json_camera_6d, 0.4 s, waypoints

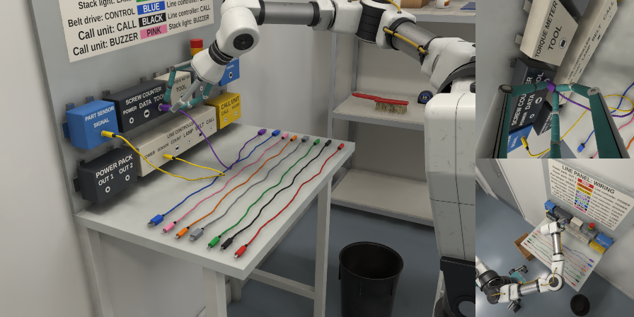R -171 -137 1246, -61 52 60, 57 81 -12, 16, tips 0 -24 199, 8 5 197, -7 7 198. Base. Camera 584, -4 -91 -41
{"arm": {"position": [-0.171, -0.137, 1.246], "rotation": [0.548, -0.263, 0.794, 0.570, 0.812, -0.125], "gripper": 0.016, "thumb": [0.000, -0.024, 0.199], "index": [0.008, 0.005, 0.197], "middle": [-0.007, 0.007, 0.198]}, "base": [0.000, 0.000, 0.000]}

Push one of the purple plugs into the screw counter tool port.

{"arm": {"position": [-0.185, -0.147, 1.252], "rotation": [0.552, -0.256, 0.793, 0.550, 0.827, -0.116], "gripper": 0.005, "thumb": [0.000, -0.024, 0.199], "index": [-0.003, -0.001, 0.193], "middle": [0.003, 0.001, 0.194]}, "base": [0.000, 0.000, 0.000]}
